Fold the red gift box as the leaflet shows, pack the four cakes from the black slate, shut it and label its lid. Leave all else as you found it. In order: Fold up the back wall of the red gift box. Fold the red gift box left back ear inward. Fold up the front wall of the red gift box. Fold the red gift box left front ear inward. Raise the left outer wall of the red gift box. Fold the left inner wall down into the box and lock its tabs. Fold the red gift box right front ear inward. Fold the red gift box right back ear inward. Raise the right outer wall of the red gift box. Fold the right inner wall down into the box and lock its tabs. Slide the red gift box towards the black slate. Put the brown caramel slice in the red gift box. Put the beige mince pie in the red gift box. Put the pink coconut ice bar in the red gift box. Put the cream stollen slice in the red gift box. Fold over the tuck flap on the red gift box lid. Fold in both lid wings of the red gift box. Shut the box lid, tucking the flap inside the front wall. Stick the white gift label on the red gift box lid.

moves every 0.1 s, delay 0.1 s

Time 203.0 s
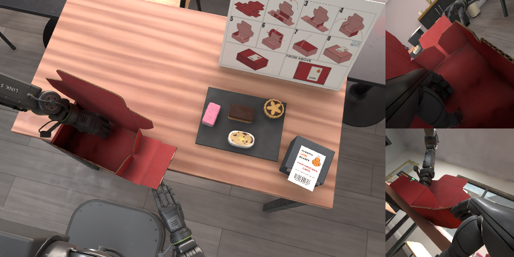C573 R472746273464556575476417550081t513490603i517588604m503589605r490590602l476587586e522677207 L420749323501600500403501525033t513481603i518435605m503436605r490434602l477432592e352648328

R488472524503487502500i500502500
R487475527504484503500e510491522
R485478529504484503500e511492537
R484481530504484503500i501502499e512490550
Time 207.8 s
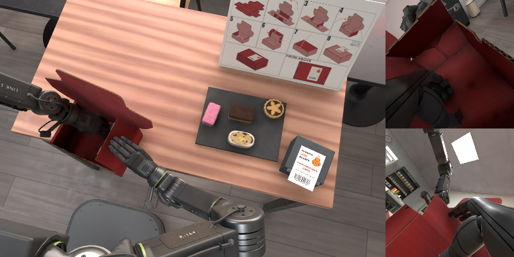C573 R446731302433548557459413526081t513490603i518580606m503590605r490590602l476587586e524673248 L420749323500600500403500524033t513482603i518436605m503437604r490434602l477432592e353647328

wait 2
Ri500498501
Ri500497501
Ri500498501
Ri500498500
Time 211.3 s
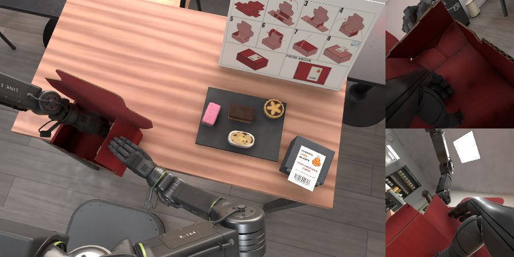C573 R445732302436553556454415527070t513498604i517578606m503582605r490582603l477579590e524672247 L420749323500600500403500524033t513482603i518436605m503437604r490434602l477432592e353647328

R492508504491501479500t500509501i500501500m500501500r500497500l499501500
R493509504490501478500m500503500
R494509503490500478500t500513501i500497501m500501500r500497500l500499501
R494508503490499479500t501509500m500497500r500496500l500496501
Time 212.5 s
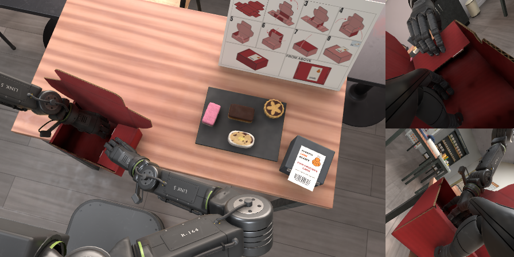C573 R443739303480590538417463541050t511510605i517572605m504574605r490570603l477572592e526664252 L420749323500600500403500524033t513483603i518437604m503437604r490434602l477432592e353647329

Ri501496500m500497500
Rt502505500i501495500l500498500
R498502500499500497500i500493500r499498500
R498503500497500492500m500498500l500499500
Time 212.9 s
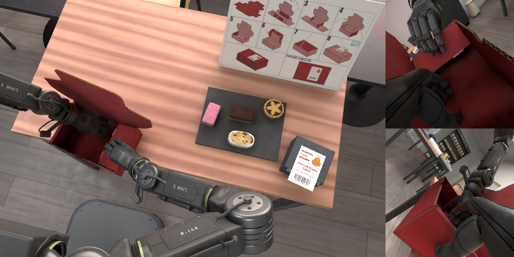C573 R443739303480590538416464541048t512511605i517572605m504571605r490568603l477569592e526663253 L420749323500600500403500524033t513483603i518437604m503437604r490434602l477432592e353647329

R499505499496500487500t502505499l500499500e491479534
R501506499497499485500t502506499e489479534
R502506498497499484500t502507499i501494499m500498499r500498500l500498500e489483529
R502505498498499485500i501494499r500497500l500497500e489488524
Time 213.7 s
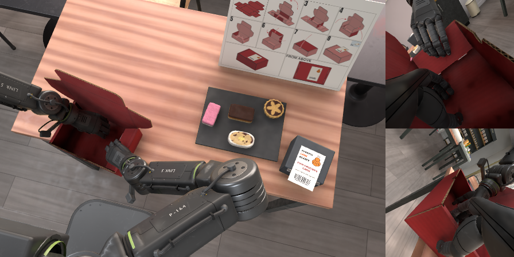C573 R445742302506594533409492541035t513519604i517566605m504567605r489563602l477565592e520655269 L420749323500600500403500524033t513483603i518437604m503437604r490434602l477432592e353647329

R503505497500497496500t500504500m500497500r500498500l500498500e501503498
R503504498500496498500t500503500i500495500r500497500l500497500e503503495
R503503498m500498500e503503494
Rt500504499i500494499m500497500r500497500l500497500
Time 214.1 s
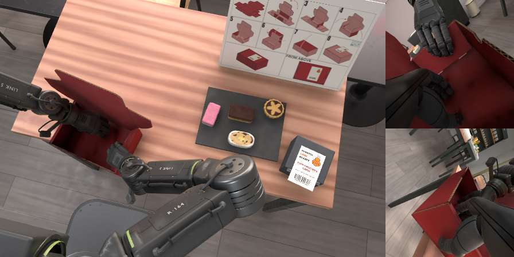C573 R446743301510594533408496538028t513523603i517564606m504564605r489560602l477562592e520656268 L420749323500600500403500524033t512483603i518437604m503437604r490434602l477432592e353647329

Rt500505499i500494499m500497500
Rt500505499i500493499m500497500
R500500500t500505499i500493499m500497500r500498500l500498500 L500500500
Rt501506499i500492499m500497500r500498500
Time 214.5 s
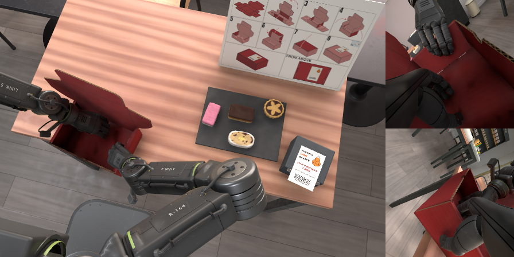C573 R446744301510594534407497537022t513528603i517562605m504561605r489558602l477560592e521656267 L420749323500600500403500524033t513483603i518437604m503437604r490434602l477432592e353647329

Rt501507498i500491498m500497499r500497500l500498500 Li500498501
Rt501509497m500497499
Rt501511496i500491498m500496499l500498500
Rt501512496r501498499
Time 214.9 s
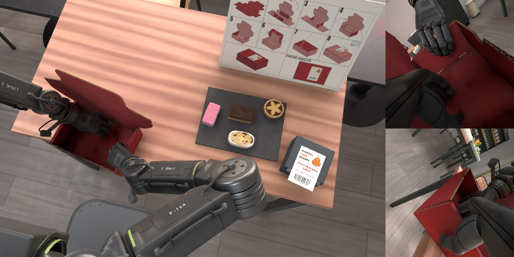C573 R447744301510594533407497537019t513528603i517560605m504559604r489556602l477558592e521656267 L420749323500600500403500525037t513485604i518436605m503436605r490434602l477432592e353647329

Rt501513496i500491499
R499501499500499500500t501514495i500490498 L497504499m500499500
R500501498500498500500t501516494i500489498m500496499 L495508499
R500502498500497500500t501518493i500488497r500499500l499499500e502503496 L495510498
R501503498500496500500t502519493i500487497m500495499e503504494
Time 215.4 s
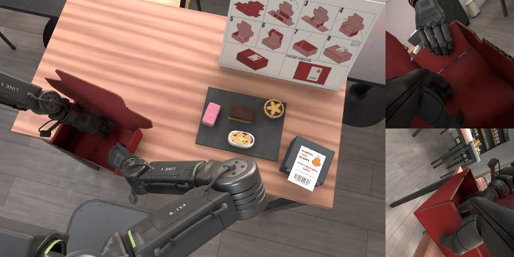C573 R447744301509594534407497536018t513529603i517560605m504558605r490556602l477556592e521656267 L420749323500600500403500525037t512485604i518436605m503435605r490434602l477432592e352647328

R501504499499496500500i500486497r500498500e502506494
R500503499499496500500t502520492i501485496m500494499l500499500
R501504500499496500500t502520491i501484495m500494498r500497499
R501505501500495500500t502521491i501483495m500493498
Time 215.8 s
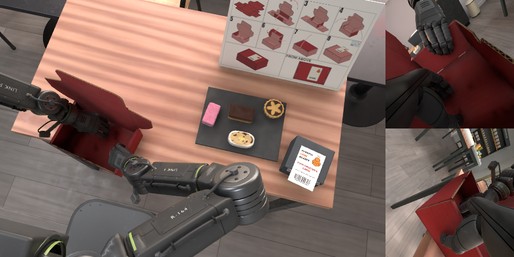C573 R447744301508594534405496532017t513530603i517560605m503558605r490556602l477555592e522656265 L420749323501600500403501524037t512485604i518435605m503435605r490434602l477432592e352647328

R503506501t502522490i500483495e501503497
R504505500t502522490e502505494
R504505499t502523489i500484496m501495499e503506492
R504504499499499499500t502522489i500485496m501495499r500498500l500499500e503504493
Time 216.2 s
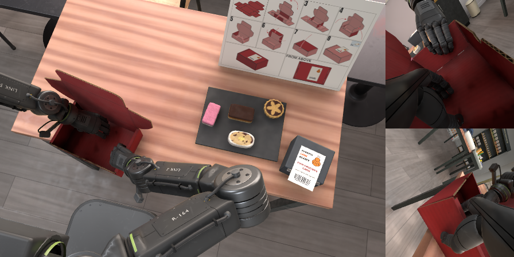C573 R448744300506594534404496528008t514534601i517555604m503554604r490553601l477555592e523657263 L420749323501600500403501524037t512485604i518435605m503435605r490434602l477432592e352647328

R501504500t502521489i500484495m500494498l500498500
R498504501t502521489i500481494m500492498
R496504502t502522488i500480493r500497499l500498500
Rt503524487r500497499
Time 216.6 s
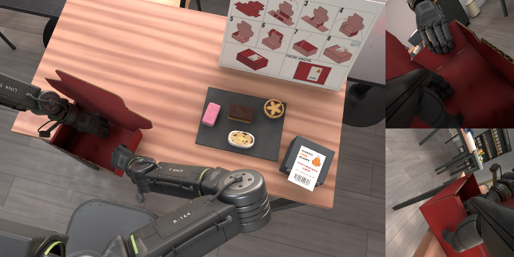C573 R448744300506594534404496527006t514536601i517554605m503553604r490553601l477553592e523657263 L420749323501600500403501524037t512485604i518435605m503435605r490434602l477432592e352647328

Rt503525486m500494498r500497500l500498500
Rt504526485i499482493m500493498
R498503501500500500500
R499503501t504527483i498480492m501492497r501496499
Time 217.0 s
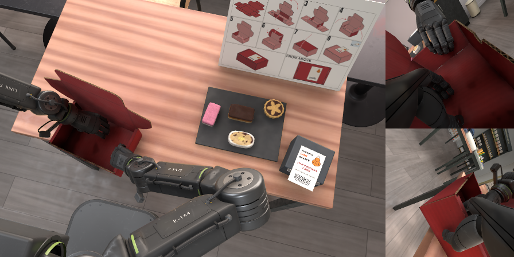C573 R447744300506594534404497528003t513537601i519553605m503552604r489551602l477551592e523658263 L420749323500600500403500524038t512486604i518437605m503436605r490434602l477432592e352647328

R499503501
Rt504529481i498479491m501492496r501495498
Rt504526484i501481492m500493496 L497506499
Rt503520489i502484494m500495497r500497499 L496496497t501501501i500497501m500497501r500499500l500499500
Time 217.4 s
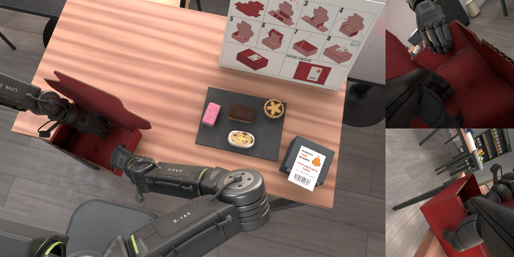C573 R447745300506594534404496527003t513537601i515552605m504552604r490551602l477551592e523658263 L420749323500600500403500524038t512486604i518437605m503436605r490434602l477432592e352647328

Rt502516493i501487496m500496499 L495483496t501503501i500495501m500496501r500497500l500497500
Rt501512495i498489496m500497499r500498499 L497465496t501505500i500495500m500495500r500496500l500496500
R499503500500499499500t500510496i499490496m500498499 L500449497
Rt501508497i499491497m500498499 L506442498500502499500
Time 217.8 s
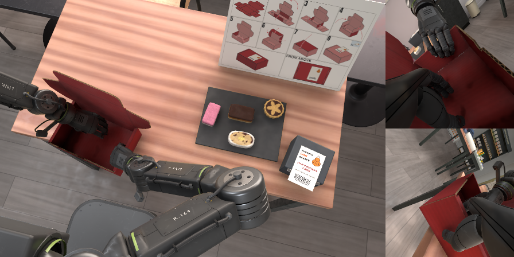C573 R447744301506594534404496527004t513536601i517553605m504552604r490551602l477551592e523658263 L419743322500600500403500524045t513489605i517432606m503432605r490431602l477429592e351638328

R499503499500498500500t501507498i500492498r500499500 L515443496499503496500i500499500
R499503499500497500500m500499500 L530452492497506492500
R499503500500497500500t501507498i500493498 L541466487496508490500
R499503500500497500500 L545484484497508491500
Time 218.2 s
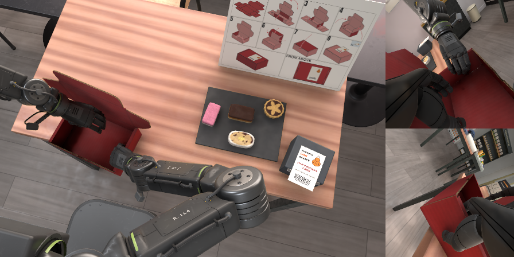C573 R447745301505594534403496525005t513535602i517553605m503552604r490551602l477551592e523657264 L425725321505600499404506528048t513491604i517431605m503430605r490430602l477428592e352628327

Rt501507498 L543501484498506493500
L537516484499504495500
R499502499500499499500t501506498i500494498 L529522487
Rt501507497i500492498m500498500l500499500 L517517491
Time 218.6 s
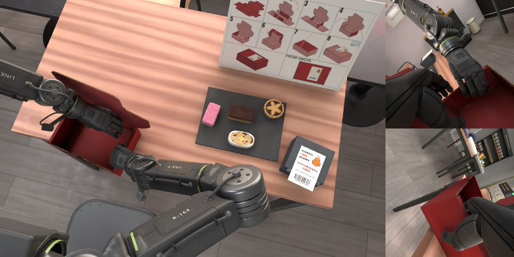C573 R447745301504594534403496523005t513535602i517553605m503552604r490550602l477551592e522657264 L439725315512599496407513535048t513491604i517431605m503430605r490430602l477428592e360635328

L508509495
hold
hold
hold
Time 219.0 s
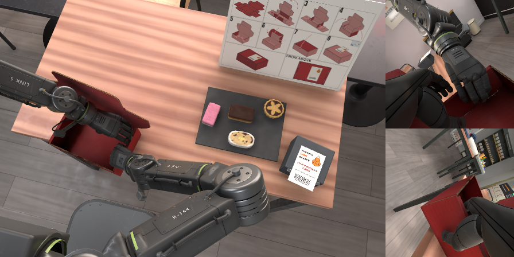C573 R447745301505594534403497522005t513535602i517553605m503552605r490550602l477550592e522657264 L443729314513599496407514535048t513491604i517431605m503430605r490430602l477428592e362638328

hold
hold
L498500500
hold
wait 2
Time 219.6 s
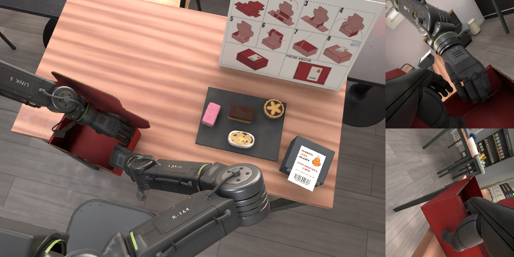C573 R447745301505594534403497522005t513535602i517553605m503552605r490550602l477550592e522657264 L442729314513599496407514535048t513491604i517431605m503430605r490430602l477428592e362638328

L498506501500499500500
L497512502
L497516502
L497515501500499500500
L498513500
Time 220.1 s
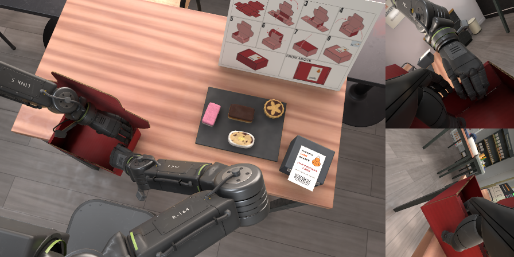C573 R447745301505594534403497522005t513535602i517553605m503552605r490550602l477550592e522657264 L442732315514599495407514534048t513491604i517430605m503430605r490430602l477428592e361641328

L498516500
R500502500 L498518500
L497520500i500504501
Rt501509497i500495498m500499499 L497522501i500508501
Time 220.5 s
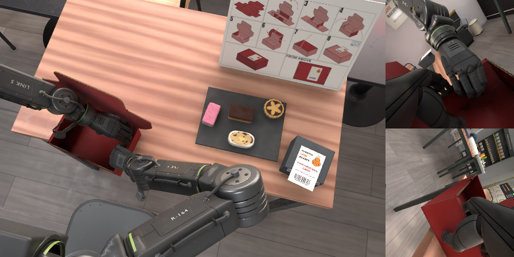C573 R447745301505594535403497522006t513533603i517552605m503551605r490550601l477550592e522657264 L441733315516599494407517534052t513491604i518422604m503430605r490430602l477428592e359645328

Rt500510497 L497522501i500516502
Li500527503
Rt499509497 L496509500i500533503
L496497500i499538502
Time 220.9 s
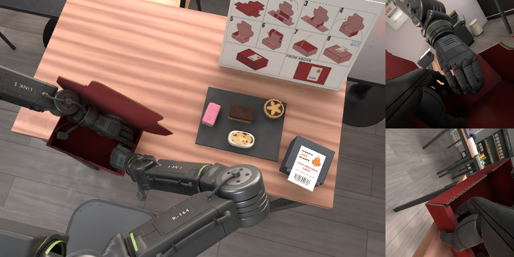C573 R447745301504594535403496522008t514533603i517554605m503552604r490550601l477550592e522657264 L441737315517598494407518533059t513491604i518408602m503430605r490430602l477428592e359648328

L497484500i499542501
L497473500i499544498
Ri500491498m500496499 L497467500i500528497
Ri500493499 L499472498i500492501
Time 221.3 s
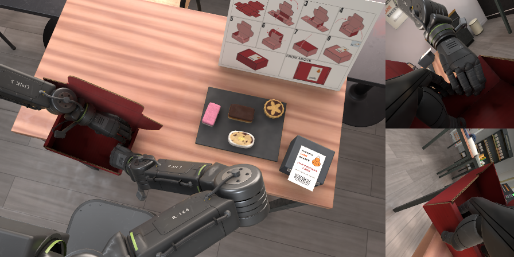C573 R447745301504594534403496522006t512535603i517553605m503552604r490551602l477550592e522657264 L440732315515599495407515533039t513491604i517449603m503430605r490430602l477428592e359639328

Ri500494499l500499500 L499484498i500481503
Rr500498499 Li500482502
Li500490501
hold
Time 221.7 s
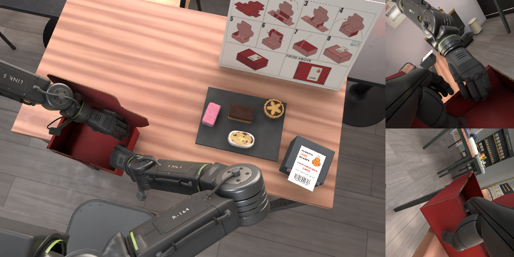C573 R447745301505594534403497522005t512534603i517552605m503552605r490551602l477550592e522657264 L440726315513599496407514534047t513491604i517433605m503430605r490430602l477428592e360635328

Rt501508497r500499500
Rt501511496i500493498m501496499l500499500 L493495500500498500500
L482487502500495500500
Ri500492498r500498499 L465483503500493496500
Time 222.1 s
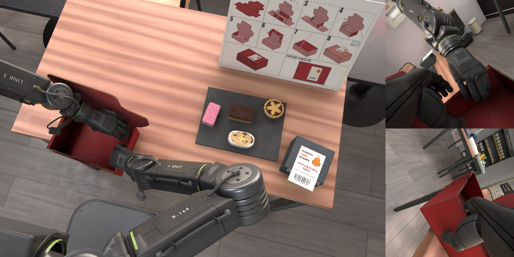C573 R447745301505594534403497522005t512534603i517552605m503552605r490551602l477550592e522657264 L439725315513599496406514533048t513491604i517431606m503430605r490430602l477428592e358633328

Rt501511496m500496498 L447485501500492489500
L436491499499491480500
L431495499499487473500
R499500501 L434499501499483471500
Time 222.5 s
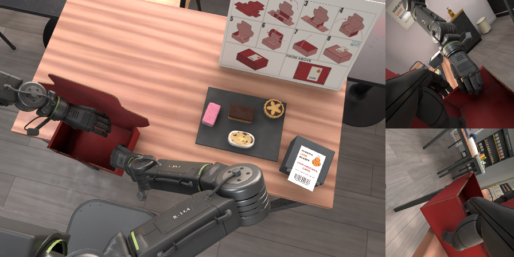C573 R447745301505594534403497522005t512534603i517552605m504551605r489550601l477549592e522657264 L424721316527596497407527524048t513491604i517431606m503430605r490430602l477428592e326643324

R502499504 L442501502500481475500
R504499507t502512495l500499500 L450503502500480480500
R507499510 L458504502499479484500
R509499513t501507498i500495499m500497499r500499500 L463505500499479487500
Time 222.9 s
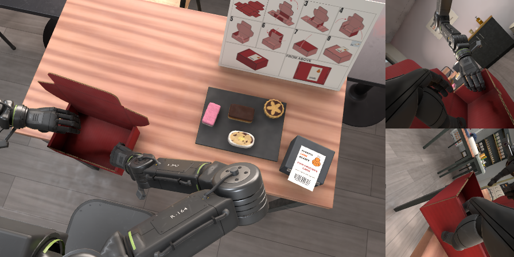C573 R447745302505594534403497522005t513534603i517552605m504551605r489550601l477549592e522656265 L407720316554584504416553504048t513491604i517431606m503430605r490430602l477428592e298665299

R510500515i500495498 L465506500500478490500
R511500516 L467506498500478491500
R512500518500499500500t500508497i500494498 L469507498500477493500
R513500519 L470508497501475494500
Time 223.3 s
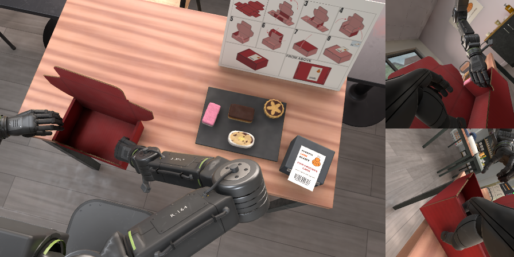C573 R451745308505594534403497522006t513534603i517552605m503551605r489550602l477549592e522653267 L396721317561577517424563484048t513491604i517431606m503430605r490430602l477428592e289674277

R514499520 L471509497502474495500
R515499522t501509497 L468512497503470496500
R519499525501499500500t501508497 L462516496504465497500
R523500526 L452523495505464499500
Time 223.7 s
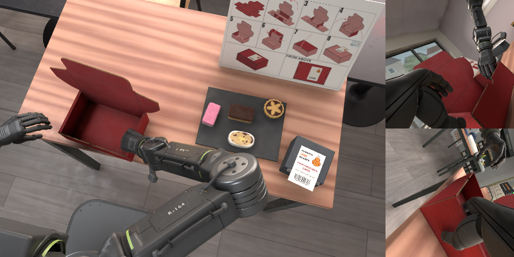C573 R455745315504594534402497521005t513534603i517552605m503551605r489550602l477549592e520651269 L387723317558573536436568465048t513491604i517431606m503430605r490430602l477428592e290686249

R527500524 L442531493505467501500
R530500522500499500500t501510496i500493498m500496498 L443533493504475502500
R533499519t501512496i500492498l501499500 L452528496
R537499516500498500500t500508497i500494498 L467519498
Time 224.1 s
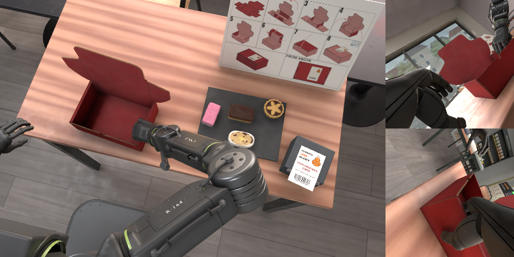C573 R464745323503594534402496520005t513534603i517552605m503551605r489550602l477549592e520648270 L370732316543570557451571450048t513491604i517431606m503430605r490430602l477428592e300690224

R540499512500498500500m500497499
R543500508500498500500l500499500 L492505499500498500500
R545499505501498499500e508500487
R539500502500498499500e507503488 L499500499
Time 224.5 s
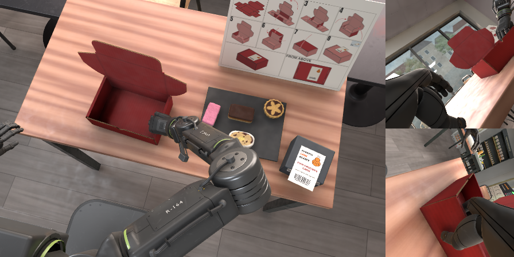C573 R478745327502594534402496517005t513534603i518552605m503551605r489550602l477549592e521647268 L364736316540570559453571448048t513491604i517431606m503430605r490430602l477428592e300689222

R525500500
hold
hold
hold
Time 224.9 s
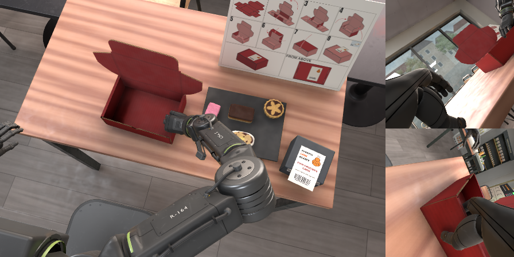C573 R486745327502594534401497516005t513534603i517552605m503551605r489550602l477549592e523647266 L364736316540570559453571448048t513491604i517431606m503430605r490430602l477428592e300689222

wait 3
R499499500
L501500498
hold
hold
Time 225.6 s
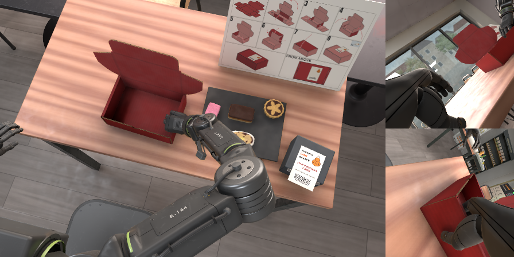C573 R486745327503594534401497516005t513534603i517552605m503551605r489550602l477548592e523647266 L364736316540570559453571448048t513491604i517431606m503430605r490430602l477428592e301689222

L500499499
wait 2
Rt500504498i500497499m500498499
Rt500499500i500499500m500499500r500500501
Ri500501500m500501500r500501500l500501500
Rt500499500i500502500m500502500r500502500l500502500
Rt500498500i500503500m500503500r500503499l500503500
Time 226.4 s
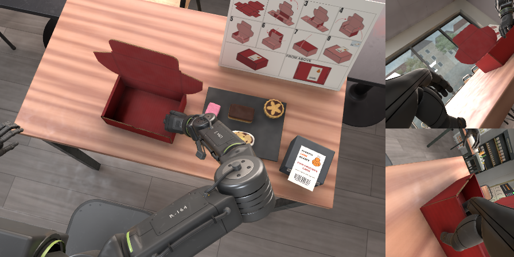C573 R486745327503594534401497516008t513532603i518554605m503552605r489551602l477549592e523647266 L364736316540570559453571448048t513491604i517431606m503430605r490430602l477428592e301689222

Rt500497500i500503500m500503500r500504500l500504500
Rt500488501i500508500m500508500r500509500l500508500
Rt500486501i500509500m500510500r500511501l500514500
Rt500488501i500506500m500508500
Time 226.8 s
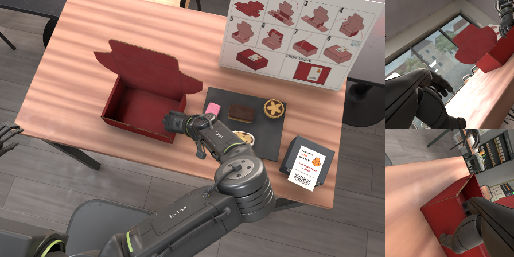C573 R486745327503594534401497516024t513523604i518561606m503559605r489559602l477557592e523647266 L364736316540570559453571448048t513491604i517431606m503430605r490430602l477428592e301689222

Rt500493500l500508499
hold
Rt500498500
hold
hold
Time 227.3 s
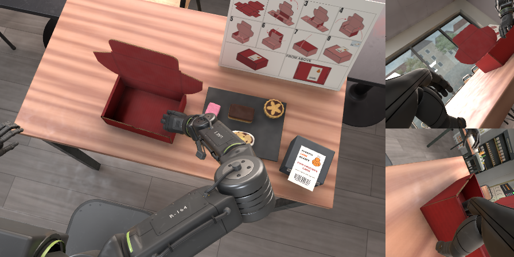C573 R486745327503594534401497516035t513516604i518563606m503563605r489564602l477565591e523647266 L364736316540570559453571448048t513491604i517431606m503430605r490430602l477428592e301689222

hold
R499498499e502503496
R499491499e504498493
R500479499e506491491
R500468499e508482488
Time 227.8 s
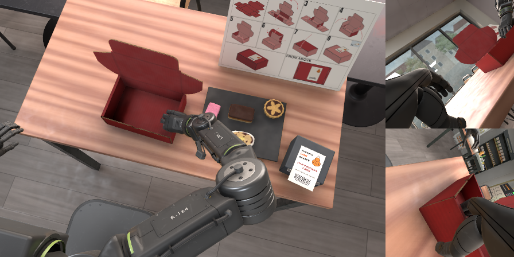C573 R485742327503594534401497516035t513515604i518563606m503563605r489564602l477565591e524646264 L364736316540570559453571448048t513491604i517431606m503430605r490430602l477428592e301689222

R500460499e508476485
R504457497e509476481
R511457494e511479474
R523465487499503501500e514487464
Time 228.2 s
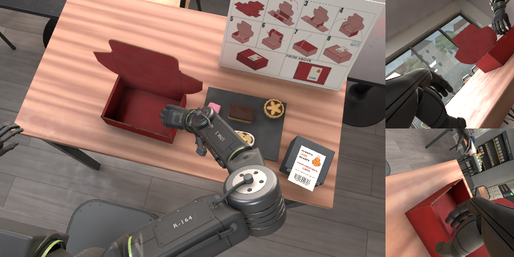C573 R487729327503594534401497516035t513515604i518563606m503563605r489564602l477565591e527639258 L364736316540570559453571448048t513491604i517431606m503430605r490430602l477428592e300690222

R535478479497507501500e516499455
R545491471495512501500e516509449
R551502465493516501500e514515446
R554508462491519501500e511516448
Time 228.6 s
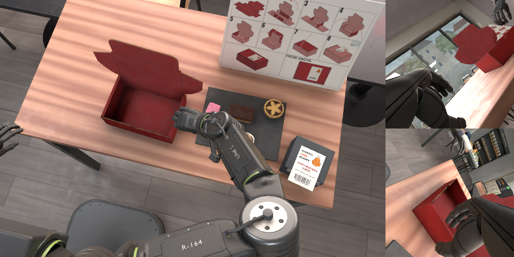C573 R500724319505595530404497527035t513515604i518563606m503563605r489564602l477565591e532640242 L364736316540570559453571448048t513491604i517431606m503430605r490430602l477428592e300689222

R556512461490520501500e506518451 Le501501500
R547510468492517500500e503514461
R530507479495511499500
hold
